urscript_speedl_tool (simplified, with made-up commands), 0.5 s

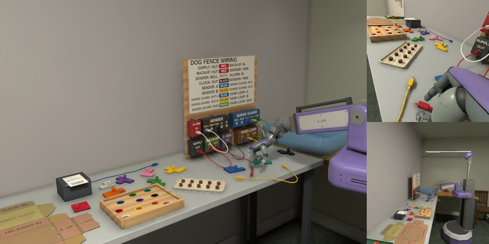R 332 568 1516, -13 86 -48, -95 3 31, 7, tips 15 29 122, 15 66 123, 6 36 86, -9 31 78, -18 32 70. Base. Camera 626, -1 22 97, 100 3 0

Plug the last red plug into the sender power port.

speedl(in_tool([-0.031, 0.042, 0.065, 0.00, 0.00, 0.00]), a=5)
rq_move(236)
set_thumb([0.000, 0.000, 0.000])
set_index([0.000, 0.000, 0.000])
set_middle([0.000, 0.000, 0.000])
set_ring([0.000, 0.000, 0.000])
set_little([0.000, 0.000, 0.000])
set_base([0.000, 0.000, 0.000])
